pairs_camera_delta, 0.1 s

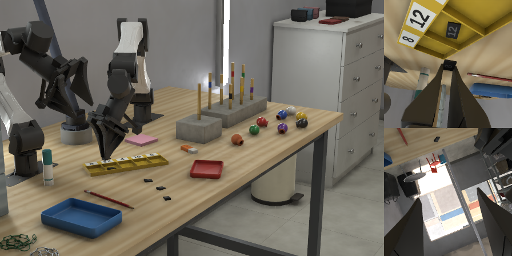R -284 -50 1636, 81 58 -10, 42 -45 78, 75. L -238 74 1773, -40 89 -20, 75 19 -63, 14. Camera 635, 0 -96 -29

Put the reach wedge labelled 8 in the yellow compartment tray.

L: position x=-23 y=+12 z=+6 rotation rx=+0.6 ry=+3.6 rz=+1.2 grip=-3
